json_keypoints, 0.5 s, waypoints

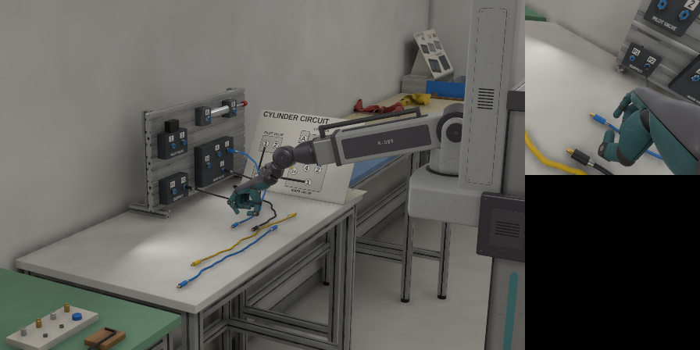R 653 176 31, 0 26 -97, 100 3 1, 10, tips 18 27 104, 18 68 106, 7 36 86, -9 32 78, -18 32 70. Base. Camera -457 2199 809, 44 -86 -27, -89 -46 0
{"arm": {"points": [653.5, 145.3, 146.5, 638.3, 175.9, 30.5, 668.5, 176.6, 30.7], "thumb": [17.6, 27.1, 104.3], "index": [17.6, 68.4, 105.5], "middle": [6.6, 36.3, 86.3], "ring": [-8.6, 31.7, 78.4], "little": [-18.1, 32.0, 70.2]}, "base": [0.0, 0.0, 0.000]}

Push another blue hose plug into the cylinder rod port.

{"arm": {"points": [668.6, 165.4, 112.2, 654.4, 196.3, -3.9, 684.2, 196.3, -3.7], "thumb": [17.5, 26.4, 104.4], "index": [17.3, 68.9, 104.6], "middle": [5.8, 36.3, 86.1], "ring": [-8.6, 31.6, 78.1], "little": [-17.9, 31.9, 70.5]}, "base": [-0.1, -0.2, 0.000]}
